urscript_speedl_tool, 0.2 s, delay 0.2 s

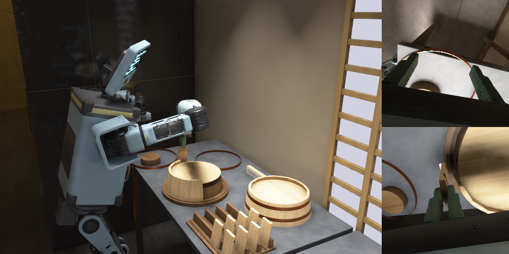R -53 695 1748, -5 99 11, 43 12 -90, 10. L -323 753 2155, 0 100 -2, 89 0 46, 88. Base. Camera 884, 0 32 95, 100 1 0

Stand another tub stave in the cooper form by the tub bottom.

speedl(in_tool([-0.002, 0.007, 0.063, -0.01, -0.01, 0.01]), a=5) # right
rq_move(255) # right
speedl(in_tool([0.000, 0.000, 0.000, 0.00, 0.00, 0.00]), a=5) # left
rq_move(51) # left
set_base([0.000, 0.000, 0.00])
